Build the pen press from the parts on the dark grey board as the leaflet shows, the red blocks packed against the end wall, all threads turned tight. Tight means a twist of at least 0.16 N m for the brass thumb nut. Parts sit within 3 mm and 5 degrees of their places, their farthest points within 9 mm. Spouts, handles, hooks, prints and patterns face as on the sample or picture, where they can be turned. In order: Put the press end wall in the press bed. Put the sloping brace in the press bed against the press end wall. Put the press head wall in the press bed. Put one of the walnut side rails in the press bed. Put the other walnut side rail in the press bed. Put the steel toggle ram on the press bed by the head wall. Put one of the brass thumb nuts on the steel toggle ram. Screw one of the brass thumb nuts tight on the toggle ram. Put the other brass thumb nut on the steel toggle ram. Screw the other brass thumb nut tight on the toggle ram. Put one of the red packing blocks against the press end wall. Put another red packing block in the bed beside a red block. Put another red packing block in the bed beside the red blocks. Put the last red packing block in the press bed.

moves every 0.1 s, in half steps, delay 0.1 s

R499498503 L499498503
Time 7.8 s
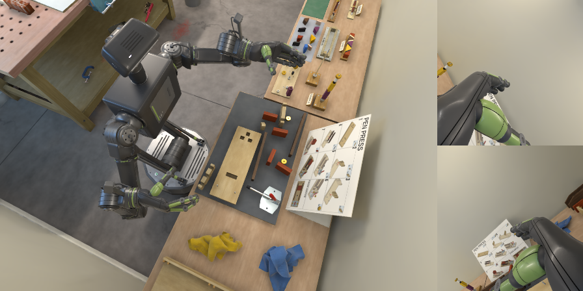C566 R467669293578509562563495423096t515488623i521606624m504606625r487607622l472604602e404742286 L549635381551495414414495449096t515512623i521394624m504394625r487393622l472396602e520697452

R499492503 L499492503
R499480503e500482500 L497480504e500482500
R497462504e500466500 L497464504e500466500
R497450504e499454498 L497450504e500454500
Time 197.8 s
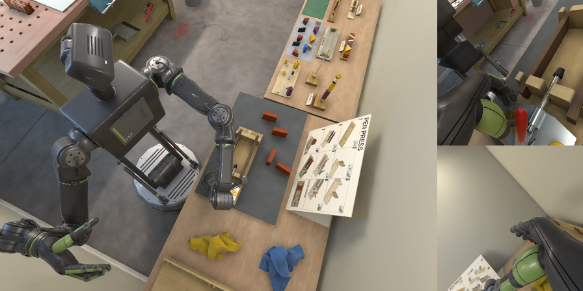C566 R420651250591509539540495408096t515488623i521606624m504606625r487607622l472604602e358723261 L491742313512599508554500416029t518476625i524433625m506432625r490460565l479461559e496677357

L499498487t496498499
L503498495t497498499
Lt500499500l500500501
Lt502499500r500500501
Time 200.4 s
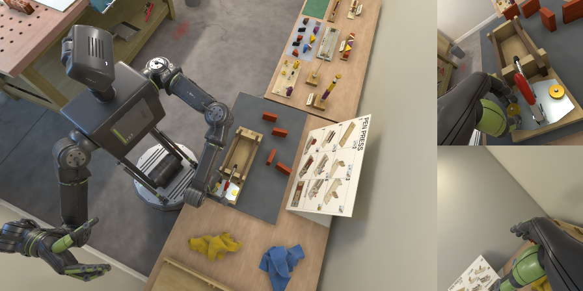C566 R419651250591509539540495409096t515488623i521606624m504606625r487607622l472604602e357723260 L491743310513599496470500405021t516472624i524436625m506436624r491459558l478459553e495672355

L500498500500408500500i500499500m500499500
L502502500500388500500t499501500i500499500r500500502l501501502
L502500500498394500500m500500501l501502503
L501500502500434500500m500499501r500501505l501502503
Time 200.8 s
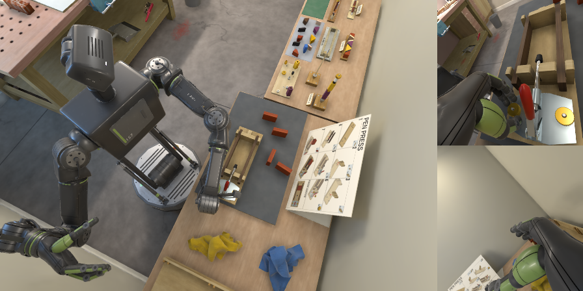C566 R419651250591509539540495408096t515488623i521606624m504606625r487607622l472604602e357723260 L491742310513599503516501401025t516473624i524433625m506433624r491459558l478460553e493678354

L500498502500476500500l500501503
Lr499500504
Lr499500502
Lt500496500i500504500m500505500r500500502l500499502
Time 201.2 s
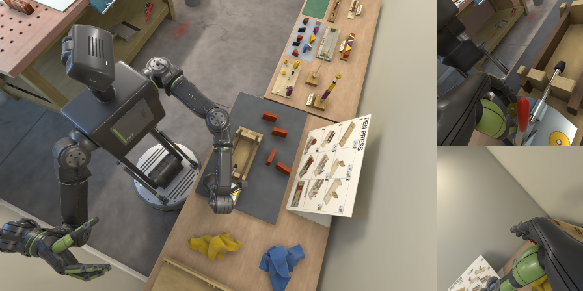C566 R419651250591509539540495409096t515488623i521606624m504606625r487607622l472604602e357723260 L491743310511599508555501416026t515474624i524433625m506432625r490460564l479462557e494680355

L501498504498502500500r500500502
Li500504500m500505500
Lt500501500i500499500m500501500
L500498502500506500500t501490498i499504499m500505498r500500499l500500499
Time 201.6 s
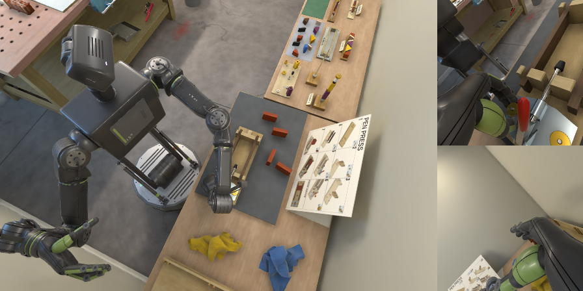C566 R419651250591509539540495408096t515488623i521606624m504606625r487607622l472604602e357723260 L491743310511599507554500416020t515471624i524436625m506436626r490460566l479461559e494680355

L500498502500534500500t502478493i498510497m500510495r500500497l501500497
L499498504500562500500t502475491i498512496m500512494
L499498506500576500500r500500497l501499497e499494498
L499496506500580500500t501480493i499511497m500511496r500500497
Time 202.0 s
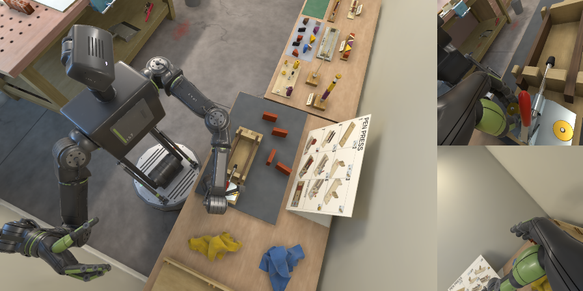C566 R419651250591509539540495408096t515488623i521606624m504606625r487607622l472604602e357723260 L491743310512599504532500405017t516469624i523437625m506437625r490460564l479461557e494679354

L499496504500578500500t501479493r500500497l500500498e503464503
L499496504500574498500t502476491i498512496m499513495r500500497l500500498e500448500
L499496504500546498500t503474490i498513496m499514494r500500497l500500498
Lt503475490i498512496l500499498
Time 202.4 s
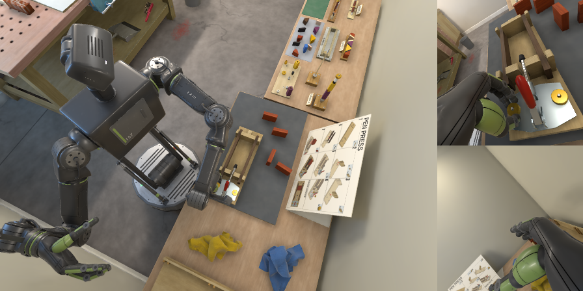C566 R419651250591509539540495409096t515488623i521606624m504606625r487607622l472604602e358723261 L491743310513599497481500402016t515469624i524438625m507437625r490460561l479460555e494672355

Lt502479492i498510496m500511495r500499498l500499498
Lt501485496i498507498m500508497r500499498
Lt501489497i499505499m500506498
Lt500496499i500502500m500502499r500500501
L501498502t500501500i500499500m500499500r500501501l500500501
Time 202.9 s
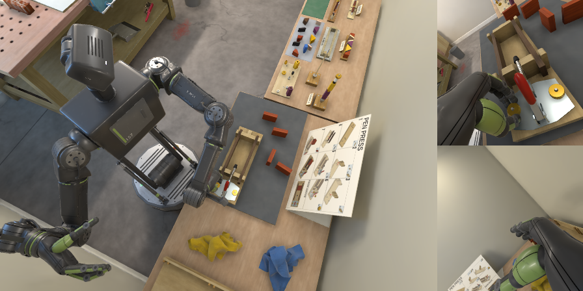C566 R419651250591509540540495409096t515488623i521606624m504606625r487607622l472604602e358723261 L491743310513599496468500405017t515469624i524437625m507438625r490459557l478459552e494671355

L501498502500496500500t500502500i500497500m500497500
L500496502500486500500t500503500i500496500m500497500
L500496500498450500500i500497500e495532497
L500498500498410501500m500498500r500500501l500501501
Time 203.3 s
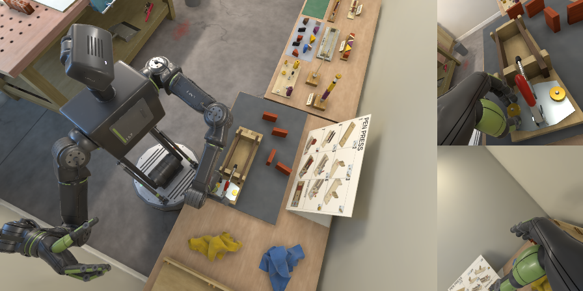C566 R419651250591509539540495408096t515488623i521606624m504606625r487607622l472604602e357723261 L491742310514599497473500404023t515472624i524434625m507434626r490460558l478459552e494672355

L501502502500388502500r500500502l501501502
L500502500500392500500l501501504
L500500502500434500500t500501500r500499504
L499498504500476500500r500500504l500501504
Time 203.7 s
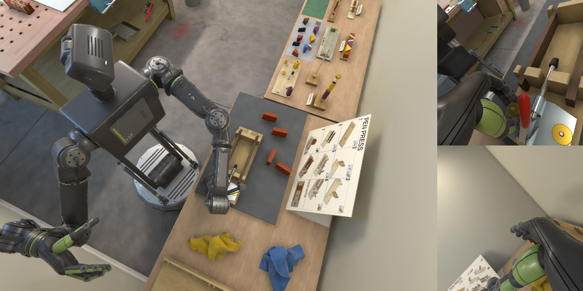C566 R420651250591509539540495408096t515488623i521606624m504606625r487607622l472604602e357723261 L491743310512599506545500411026t515473624i524433625m507433626r490460560l479460555e494680354

Lr500500504
Ll500500502
Lt500496500i500505500m500506500r499500502
L501498502498502500500l500500501e499490496
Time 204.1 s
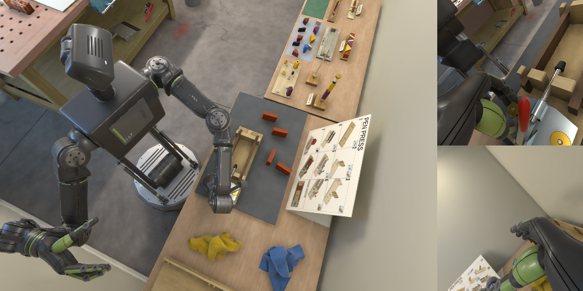C566 R419651250591509539540495408096t515488623i521606624m504606625r487607622l472604602e357723261 L491743310511599508554500416026t515474624i524433625m507433626r491460565l479461559e494681355

Lt500496500i500505500r500500501e499488496
Lt500496499i499503499m499504498
L500498502500506500500t501485495i498508497m499509495r500499498l501500498
L499498504500534500500t503474490i498513495m499514493r500500497
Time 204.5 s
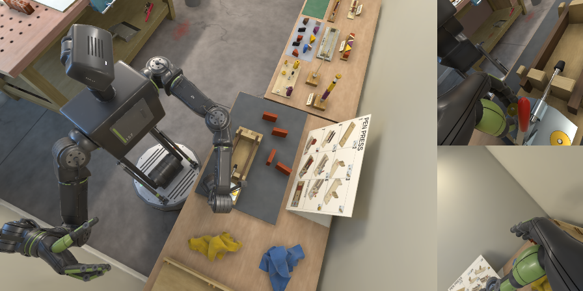C566 R419651250591509539540495409096t515488623i521606624m504606625r487607622l472604602e357723261 L491743310511599507553500415019t515471624i524437626m506437626r490460566l478461559e494679355

L499498504500562500500t503472489i498514495m499515493r500500497l501500497e495502495
L499496504500576500500t503472489i498514495r500500497
L499496504500578500500i497515495r500500497l501500497
L499496504500578498500t502473489r500500497e502464500
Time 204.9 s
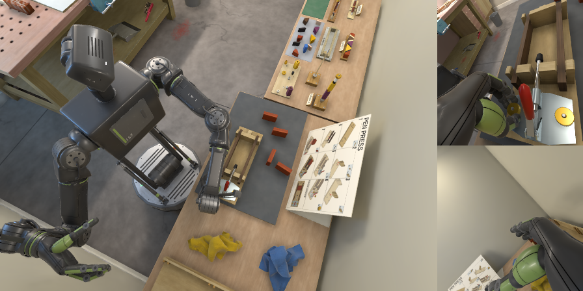C566 R419651250591509540540495408096t515488623i521606624m504606625r487607622l472604602e357723261 L491743310513599501510500401016t516469624i524438625m505438625r490460562l479461556e494678354

L499496504500574498500t502474490i497514495m501513495r500500497l500500498e500444502
L499496504500546500500t501476490i498513495m501512495r500499497l500500498
L499496504t500477492i498512496m501511496l500499498
Lt499479493m500510496
